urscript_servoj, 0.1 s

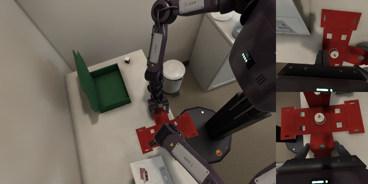R joints 64 32 -124 82 -21 4 -139, 385 -85 36, -4 44 -90, 99 11 0, 87. L joints 57 25 -101 83 -61 -27 -29, 392 87 73, 0 1 -100, 11 -99 -1, 2. Torso joints 936. Base. Camera 494 212 994, -1 -44 -90, -98 19 -9
servoj([1.1174, 0.5562, -2.1688, 1.4245, -0.3744, 0.0642, -2.4175]) # right
rq_move(54) # right
servoj([1.0032, 0.4320, -1.7587, 1.4533, -1.0715, -0.4669, -0.5074]) # left
rq_move(251) # left
set_torso([0.936])
set_base([0.000, 0.000, 0.0000])

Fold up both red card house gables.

servoj([1.1650, 0.4941, -2.1653, 1.4691, -0.4961, -0.0561, -2.3268]) # right
rq_move(60) # right
servoj([1.0015, 0.4378, -1.7581, 1.4550, -1.0601, -0.4616, -0.5152]) # left
rq_move(255) # left
set_base([0.000, 0.000, 0.0003])
